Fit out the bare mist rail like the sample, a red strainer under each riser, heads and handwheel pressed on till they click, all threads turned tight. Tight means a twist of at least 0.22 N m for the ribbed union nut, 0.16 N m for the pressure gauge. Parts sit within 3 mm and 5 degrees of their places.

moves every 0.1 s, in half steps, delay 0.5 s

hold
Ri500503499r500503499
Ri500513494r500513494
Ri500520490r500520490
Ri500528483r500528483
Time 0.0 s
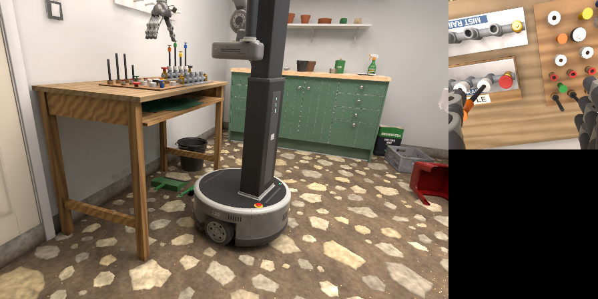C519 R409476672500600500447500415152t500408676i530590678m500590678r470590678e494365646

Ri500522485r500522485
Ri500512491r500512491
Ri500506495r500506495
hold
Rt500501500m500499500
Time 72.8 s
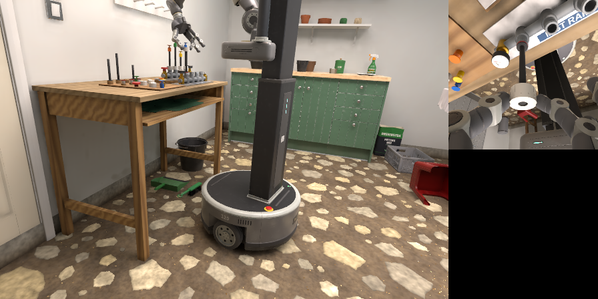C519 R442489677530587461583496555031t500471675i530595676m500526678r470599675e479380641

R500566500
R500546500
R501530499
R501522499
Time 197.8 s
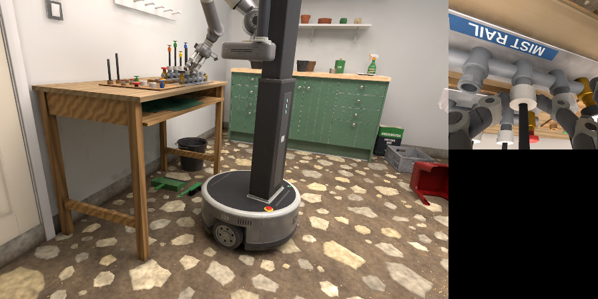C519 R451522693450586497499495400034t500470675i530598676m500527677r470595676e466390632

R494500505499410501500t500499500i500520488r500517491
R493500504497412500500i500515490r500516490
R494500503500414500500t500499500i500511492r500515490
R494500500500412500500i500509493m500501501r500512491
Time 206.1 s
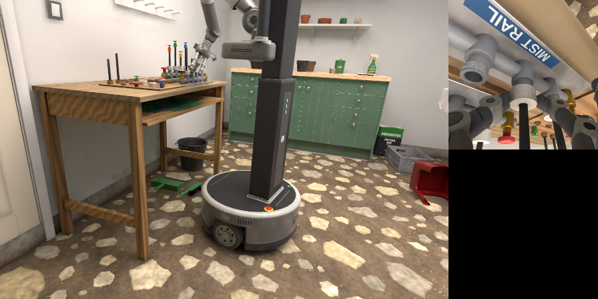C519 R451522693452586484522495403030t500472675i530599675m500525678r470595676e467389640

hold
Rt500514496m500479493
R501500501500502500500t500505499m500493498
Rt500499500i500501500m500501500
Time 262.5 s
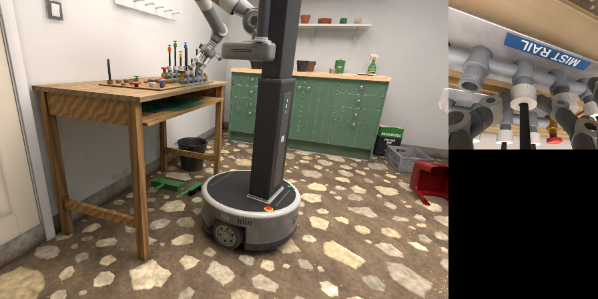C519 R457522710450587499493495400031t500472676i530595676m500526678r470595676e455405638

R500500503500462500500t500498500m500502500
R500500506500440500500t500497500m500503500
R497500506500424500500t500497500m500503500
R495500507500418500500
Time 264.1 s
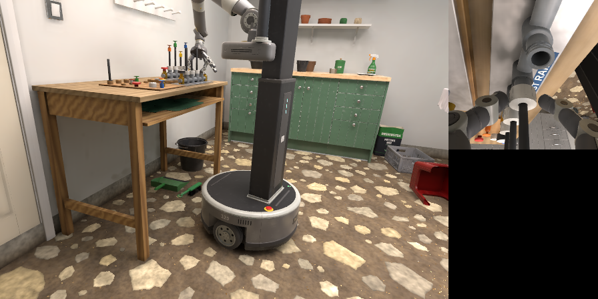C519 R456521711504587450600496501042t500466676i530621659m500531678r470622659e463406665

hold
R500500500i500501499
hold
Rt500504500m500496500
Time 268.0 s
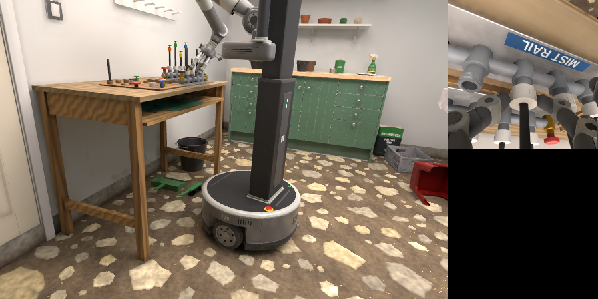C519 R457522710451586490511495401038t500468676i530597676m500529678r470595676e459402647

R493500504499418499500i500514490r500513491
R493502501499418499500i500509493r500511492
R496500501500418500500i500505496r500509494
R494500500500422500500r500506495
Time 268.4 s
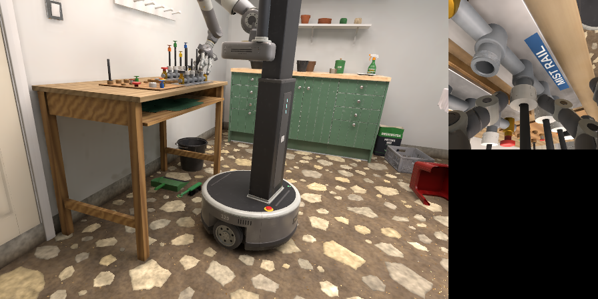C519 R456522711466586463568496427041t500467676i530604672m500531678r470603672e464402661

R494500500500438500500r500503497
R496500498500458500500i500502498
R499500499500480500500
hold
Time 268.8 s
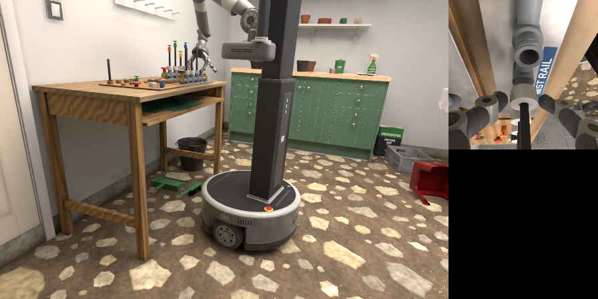C519 R456522711495586450598495483042t500466676i530622659m500532678r470620661e464405665

hold
Rt500504500i500502498m500495500
Rt500505500
Rt500505500m500495500
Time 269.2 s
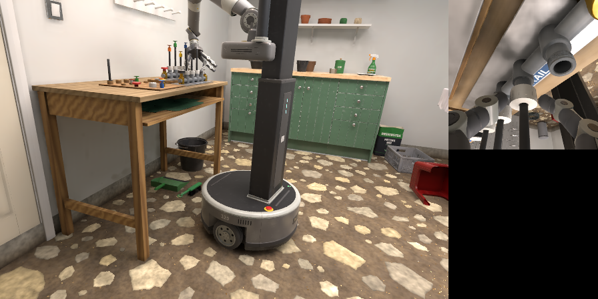C519 R455522711516586452597496525042t500466676i530623659m500532678r470624657e463407664

R500500500500504500500t500502500m500496499
R503500500500518500500t500508498i500500499m500486496r500497503
R504500502500534500500t500514495i500496503m500476491r500494505
R506500500500556500500t500517494i500493505m500474490r500492506
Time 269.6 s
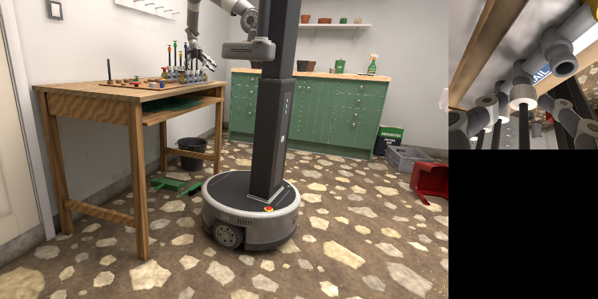C519 R455522711516586452597495525037t500469676i530622659m500529678r470624657e463407664

R506498500500572500500i500494505r500492506
R507498499500580500500t500515495i500496503m500476491r500492506
R507498499500582500500i500498501m500477492r500492505e499488482
R506498497500580500500i500498501m500478492r500492505
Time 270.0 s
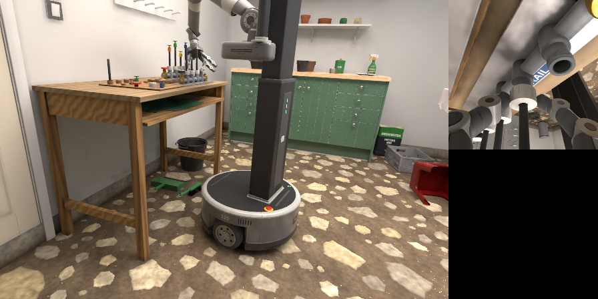C519 R455522711510586451599495512032t500471676i530618663m500526678r470622659e463406665

R506498497500580500500t500514496i500498501r500492505
R504498496500580500500i500495503r500493504
R504498496500576500500i500494503m500478493r500493504
R504498496500560500500i500495503m500479493r500493504
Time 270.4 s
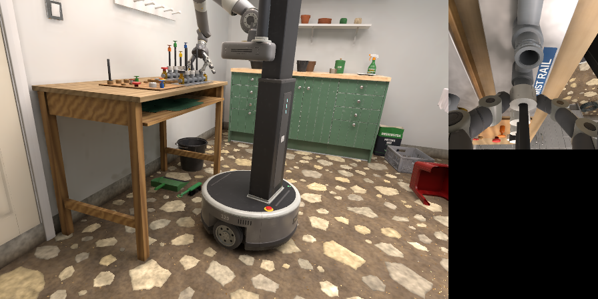C519 R456522711480586453588495454031t500471675i530610669m500526678r470612666e464404664

R503498497501540499500t500513496i500496502r500494503
R501498499501520499500i500495502m500480493r500494503
Rt500512497i500497502m500481494
Rt500511497i500496502m500482494r500497502
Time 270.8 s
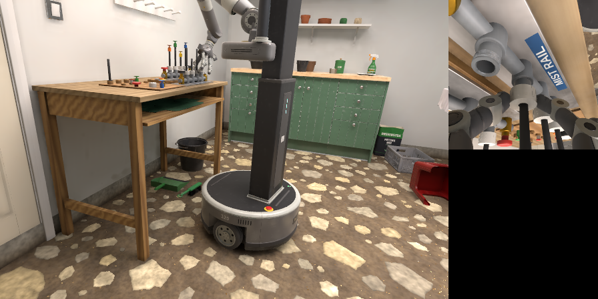C519 R457522710457586473546495411031t500472675i530605672m500526678r470603672e462401655

Ri500497501m500483494
Rt500508498i500499500m500487496
Rt500503499i500502499m500496499r500500499
R500500500500498500500t500499500i500503499m500501500r500501499
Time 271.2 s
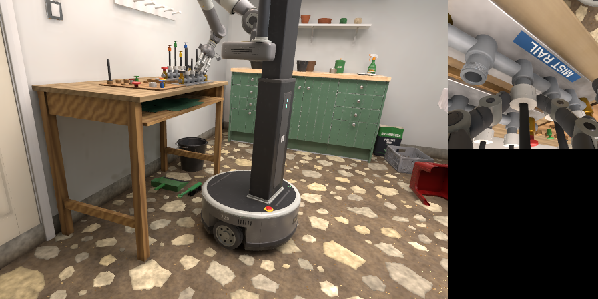C519 R457522710453587482528495404031t500471676i530599674m500526678r470596675e461401650

R499500501500484500500t500498500m500502500
R500500503500464500500t500497500m500503500
R498500504500444500500t500496500m500503500
R496500504499428501500e514508547
R494500505499420501500t500498500i500508495m500502500r500510495
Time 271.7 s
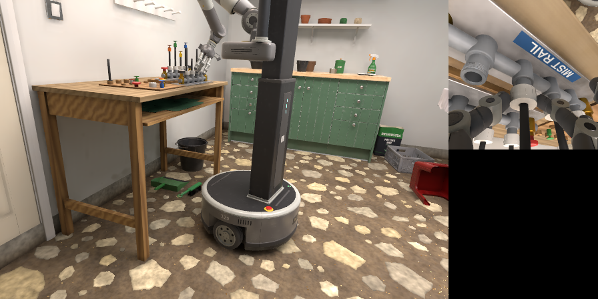C519 R457522710454587482529495404034t500471676i530599675m500528678r470595676e461401650

R494500505500418500500i500515491r500516492
R494498503500420500500i500519487r500521487
R493500501500420500500r500518488
R492502500500420500500i500509492r500513490
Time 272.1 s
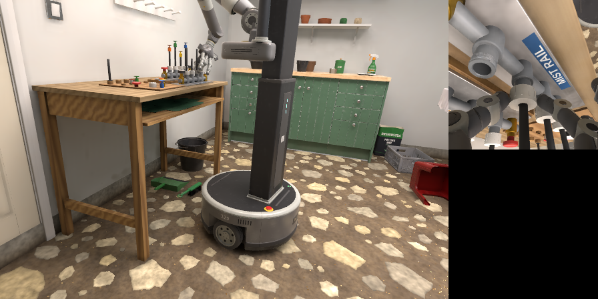C519 R457522711464586465564495423040t500467676i530600675m500531678r470595675e464402659

R494500500500426500500i500507494r500508494
R496498498501442499500
R496500498501460499500r500502498
R497500500500480500500
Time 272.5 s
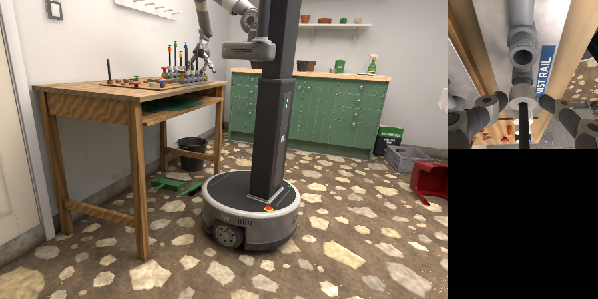C519 R456522711492586450597496476042t500466676i530617663m500532678r470616664e465404665

R500500500
Rr500504496
Rr500505496
Rt500504500m500495500r500504496
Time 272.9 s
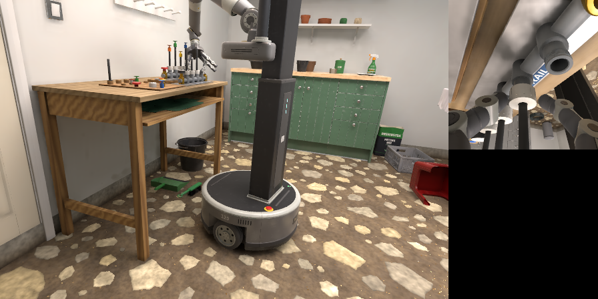C519 R455522711515587452597495522042t500466676i530624657m500532678r470624657e463406664

Rt500505500m500494500
Rt500505500r500501499
R500500500500502500500t500503499m500495498
R500500500500504500500t500509497i500495504m500485495r500495504
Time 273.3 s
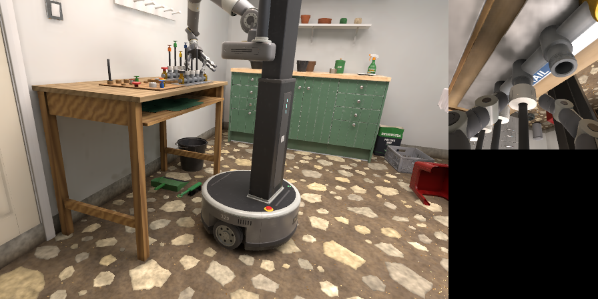C519 R455522711516587453597495524042t500466676i530624657m500532678r470622659e463406665

R503500500500516500500t500515495i500493506m500476491r500493506
R503500500500534500500t500516494i500492506m500474490r500493506
R506498500500556500500t500517495i500492506m500473490r500492506e503496503
R506498500500572500500i500492506m500474490r500492506
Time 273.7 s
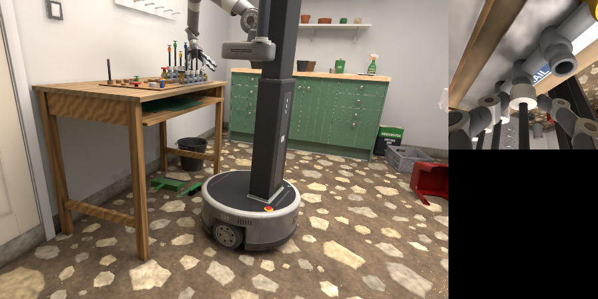C519 R455522711516587452597495524035t500470676i530624657m500528679r470625657e463406665

R507498499500578500500t500516495i500492505r500492506
R507498499500580500500i500492505m500475491r500492505
R507500499500580500500t500515495i500492505m500477491r500492505
R507498496500580500500t500514496i500492505m500477492r500492505
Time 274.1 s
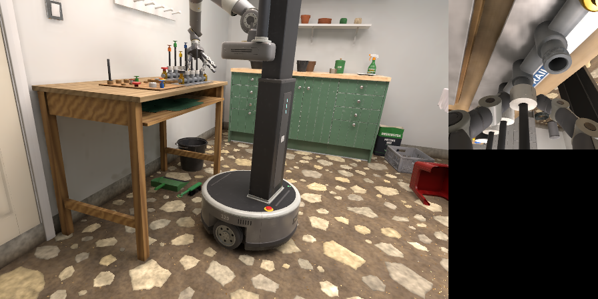C519 R456522711503587450600495498031t500471675i530616664m500526678r470617663e464406665

R506498495500578500500i500492505m500478492r500492505
R504500496500574500500i500492504r500493504e482496451
R504498496500558500500t500513496m500479493r500496502
R503498497500540500500
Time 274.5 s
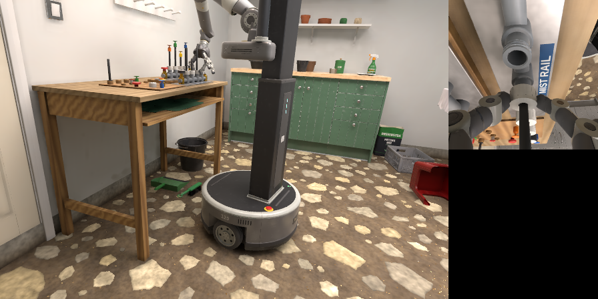C519 R456522711474586457580495441031t500472675i530606670m500526678r470607670e464403662

R501500499500520500500i500498501m500480493r500499500
Rt500512496r500498500
Rm500481494r500498501
R501498501500500500500i500499500r500497501
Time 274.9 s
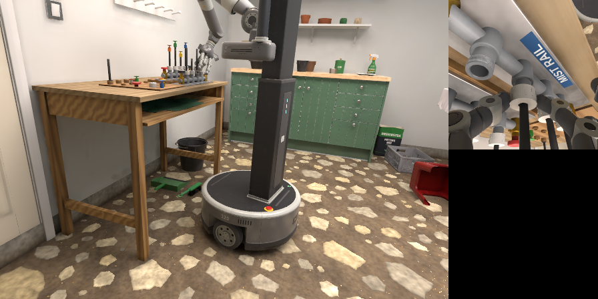C519 R457522710455586477538495408031t500471676i530597675m500526678r470599675e462401653

Rt500509498m500486496r500498501
Rt500503499m500495498r500500499
R500500500500498500500t500499500i500501500m500501500r500502499
R500500500500484500500t500498500m500502500
R500500503500466500500t500497500m500502500
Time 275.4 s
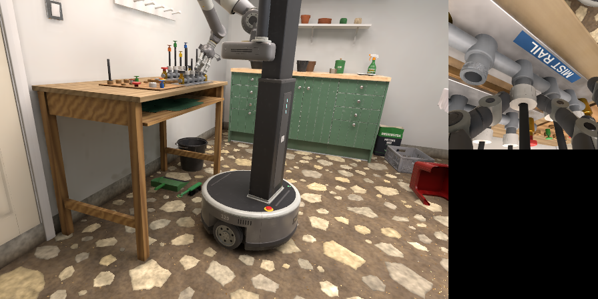C519 R457522710453586482529495404032t500471675i530594676m500526678r470595676e461401651

R498500504500446500500t500497500m500503500
R496500504500430500500
R494500505500422500500i500512494m500502500r500511494
R493500504499420499500i500517491r500519489
R494500503499422499500i500521487r500520488
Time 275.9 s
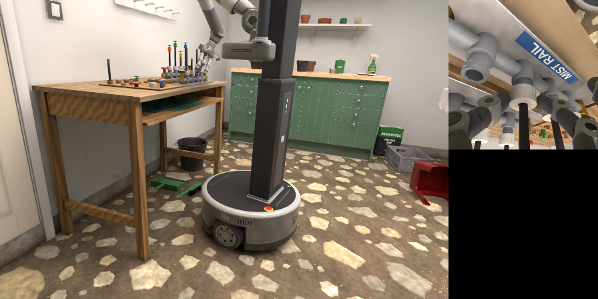C519 R457522710456586476541495409036t500469676i530595676m500529678r470597675e462401654

R493500501500422500500i500516488r500515489
R493500501500422500500i500511491r500510492
R494500500500428500500i500508493
R496500498500444500500i500508493
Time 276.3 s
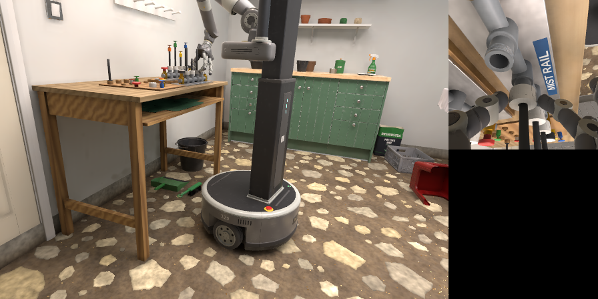C519 R456522711477586455584495447041t500467676i530605672m500531678r470606670e465403663

R496500498500462500500i500505496r500504496
R497500500500480500500i500504496
Ri500501499r500503497e493504493
Ri500501499r500503497
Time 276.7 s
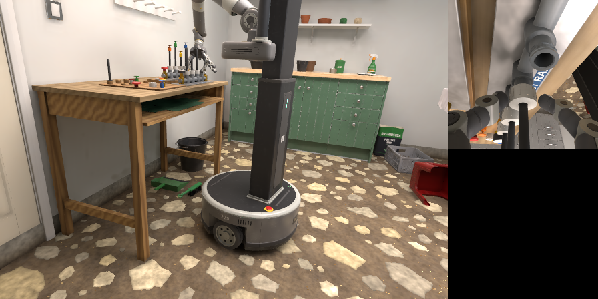C519 R456522711505586450600495503041t500467676i530619662m500531678r470621661e464405666

hold
Rt500504500m500495500
Rt500505500
Rm500495500
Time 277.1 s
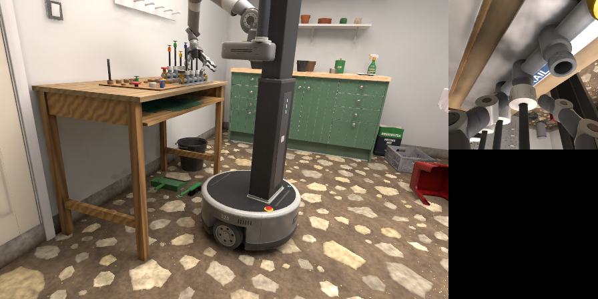C519 R455522711515586452598495521041t500467676i530624657m500531678r470621660e463406665

Rt500501500m500498499
Rt500511497i500497503m500481494r500502498
Rt500522492i500493506m500466485r500499501
R500500500500502500500t500528488i500493506m500458479r500495504
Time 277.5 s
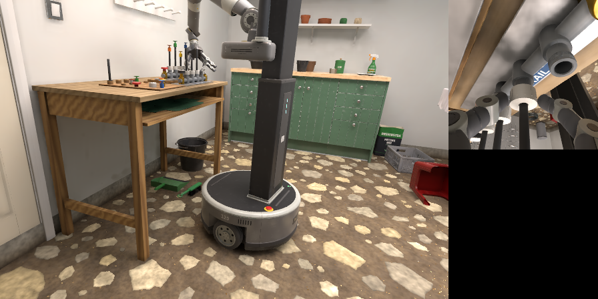C519 R455522711514586452598495521036t500469676i530625657m500529678r470621661e463407665

R501498499500516500500t500526489i500492506m500461481r500493505
R503498500500534500500t500525490i500492506m500462482r500492506
R506498500500554500500t500524491i500492506m500462483r500492505
R507498499500568500500i500492505m500463483r500492505
R507498499500576500500i500492505m500463484
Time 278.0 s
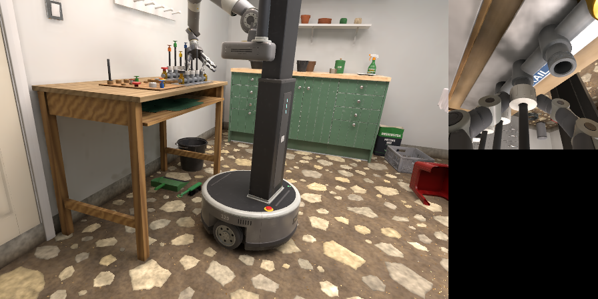C519 R455522711514586452598495521032t500471675i530620661m500526678r470619662e463407665

R507498499500576500500t500523492i500493504r500493504
R506498497500570500500i500492504m500464484r500493504
R506498497500560500500
R504498496500552500500t500523492i500494503m500465485r500496502
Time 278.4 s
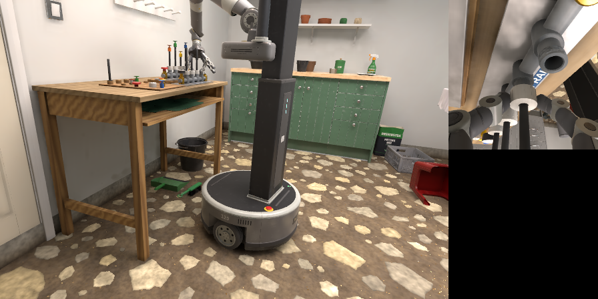C519 R456522711499587450599495489031t500472675i530611668m500526678r470609669e464405665

R504498496500548500500t500522492i500494503
R503498497500546500500m500466486r500498501e488498470
R503498497500544500500m500467486r500498501
R503498497500540500500t500522492m500468487
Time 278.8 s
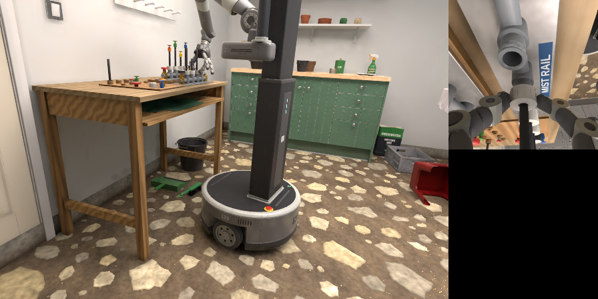C519 R456522711473586458579495438031t500472675i530602673m500526678r470601674e465402662

R504498499500532500500
R501498499500518500500t500520493m500471488r500499500
Rt500519493m500472489
Rr500499500
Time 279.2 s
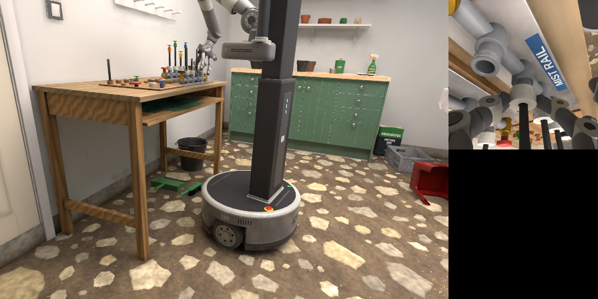C519 R457522710459586471551495414031t500471675i530596676m500525677r470598675e463401656

Rm500473489r500498500
Rt500514495m500479493r500499500
Rt500505499m500493498
Rt500499500m500501500r500502500
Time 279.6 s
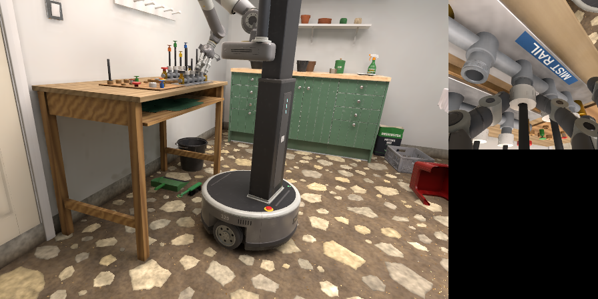C519 R457522710454586479535495406030t500471675i530595676m500525677r470596676e462401652

R500500500500500500500t500498500m500502500
R500496500t500497500m500503500
R500480500t500496500m500503500
R499458499t500495500i500514492m500506500r500513492
R499428496t500497500i500519489r500517490
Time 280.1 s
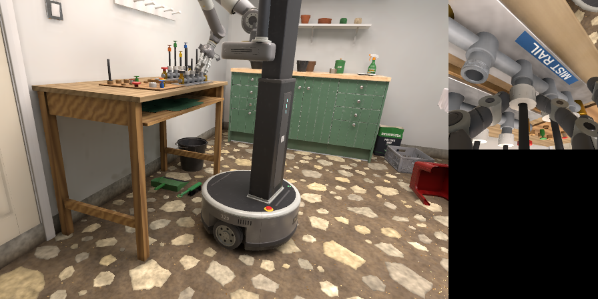C519 R457522710454586479535495406033t500470676i530595676m500526678r470595676e462401652

R495402494t500498500i500520488m500503500r500516490
R488386487i500517488r500515489
R477384475i500512491r500512491
R459400456r500509493e537454417
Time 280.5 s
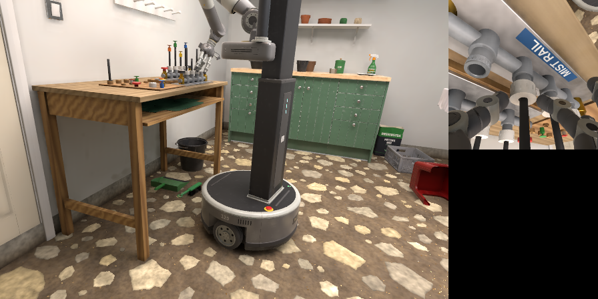C519 R457517710454586479535495406041t500466676i530597675m500530678r470599675e464397650

R442422437499498499500i500504497r500505496
R424454421499494496500
R416484412502492493500r500502498
R413508409503488489500r500501499
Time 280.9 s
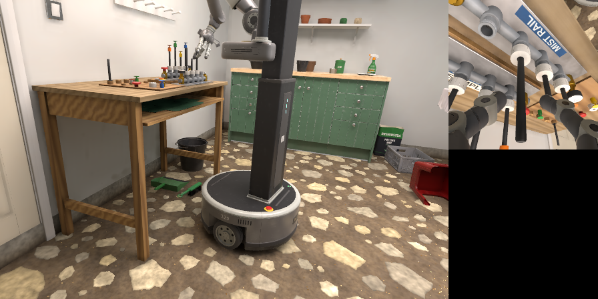C519 R454494707454586479535496406045t500465676i530621660m500533678r470620661e474383637

R414524410506484486500i500502498r500501499
R416532412508482485500r500502498
R418538412506480483500
R417542413508480482500
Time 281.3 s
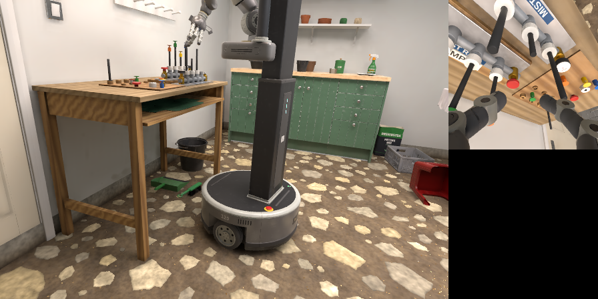C519 R439482691458588478537495407046t500464676i530623658m500533678r470624658e476380616

R418544415511480482500
R420546413512478483500
R421548415512478483500
R421552418512480483500
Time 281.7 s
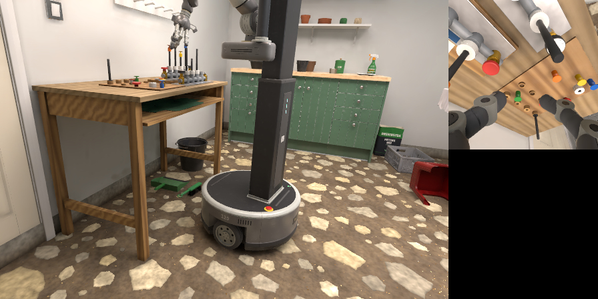C519 R420489671472594479549494413046t500464676i530623659m500533678r470623659e470390599

R421554418512482486500
R424556418510482488500
R427558418510484490500
R429562424509488492500
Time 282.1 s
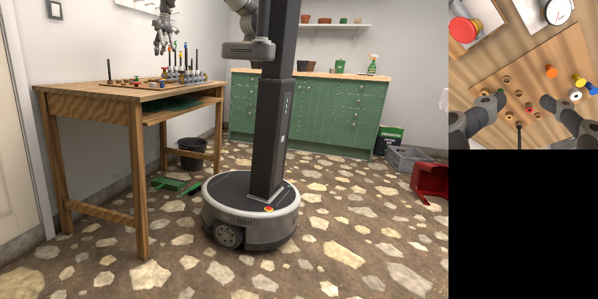C519 R403500652490598484561494421046t500464676i530623659m500533678r470623659e464404586

R436562431506490495500
R455554454
R475542476
R490522493
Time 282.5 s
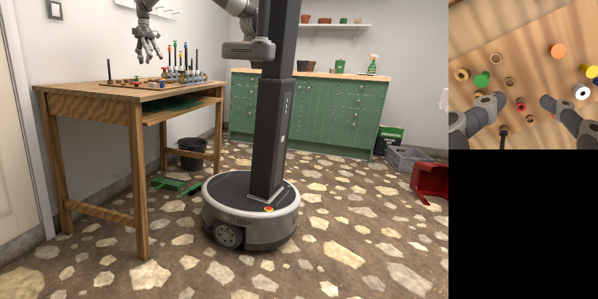C519 R386512634502600492571493430046t500464676i530623659m500533678r470623659e459420579

R497506500500500503500
hold
hold
hold
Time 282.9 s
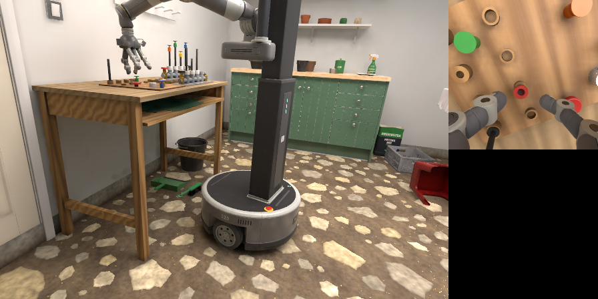C519 R375525623506600495574492433046t500464676i530623659m500533678r470623659e454432578

hold
R501498501
R500498503
hold
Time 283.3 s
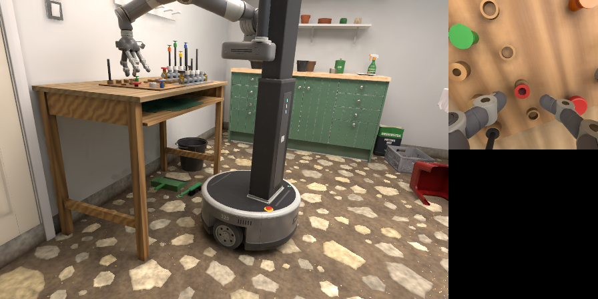C519 R375526623505600495574493433046t500464676i530623659m500533678r470623659e454433578

hold
hold
R501516499t500503499i500502498m500496499r500502498
R501532499t500514496i500499500m500480494r500499501
R500536500t500504499i500502498m500495499r500502498
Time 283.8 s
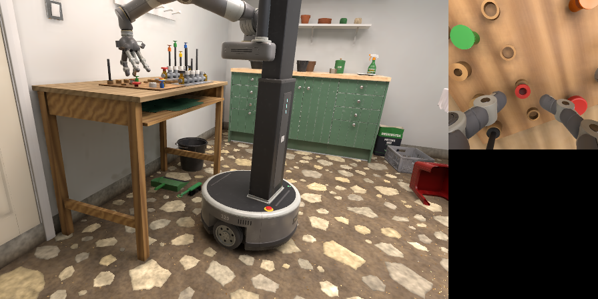C519 R375525623505600495574493433046t500464676i530623659m500533678r470623659e454433578

R501528501t500515496i500500499m500481494r500499500
R503516500t500496502i500505496m500508503r500503497
Rr500505496
Rt500493503i500505496m500512504r500505496
Rt500496501i500505496m500505502r500504496
